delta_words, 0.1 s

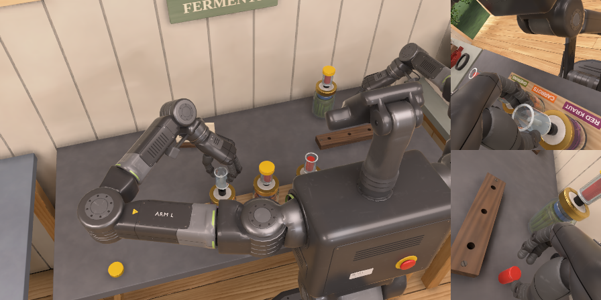R 464 1066 1140, -1 100 -1, -100 -1 2, 31, tips 15 24 125, 24 70 126, 6 70 125, -10 40 66, -22 40 59. L -54 916 722, 0 100 1, -96 0 28, 28, tips 15 -24 124, 24 -68 125, 7 -66 125, -10 -42 56, -22 -42 51. Base. Camera 1134, -4 75 66, 100 5 0

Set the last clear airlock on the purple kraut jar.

R down 1 away 1 tipaway 0 close 1t500499500i500500500m500500500r500500500l500500500 L right 0 tipaway 0 close 15t502480494i499509497m499510496r499500501l500500500 B500500500
